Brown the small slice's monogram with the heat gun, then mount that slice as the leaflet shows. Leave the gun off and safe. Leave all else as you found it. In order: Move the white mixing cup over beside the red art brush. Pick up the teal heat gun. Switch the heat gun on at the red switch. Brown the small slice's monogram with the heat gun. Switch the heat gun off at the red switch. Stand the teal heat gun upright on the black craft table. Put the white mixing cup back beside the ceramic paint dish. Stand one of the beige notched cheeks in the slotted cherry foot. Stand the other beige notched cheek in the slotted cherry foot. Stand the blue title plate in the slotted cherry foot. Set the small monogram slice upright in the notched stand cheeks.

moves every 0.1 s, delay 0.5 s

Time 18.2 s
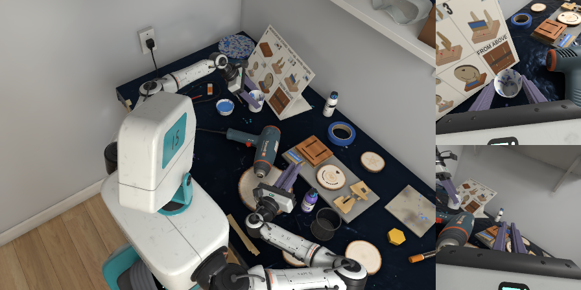C554 R568760412558500581577466445012e582736310 L545787510565575492489500401069e443733468

L499501500500500501529
hold
L500501500500500500500
hold
hold
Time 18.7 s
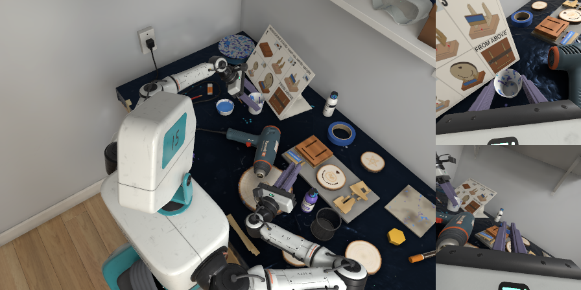C554 R568760412558500581577466445012e582736309 L545788510566575492489500401069e442734468

hold
hold
hold
L499498500
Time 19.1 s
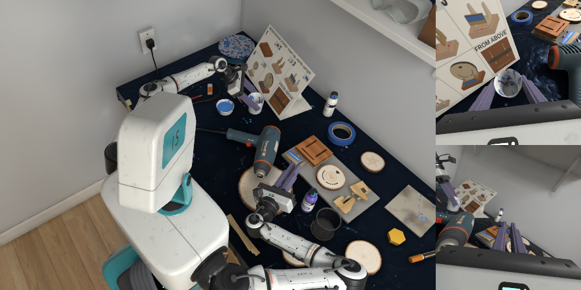C554 R568760412558500581577466445012e582736309 L545789510565575493489500401086e442734468

L492490501
L484480502
L480472502
L480468501
L481468498500501499500
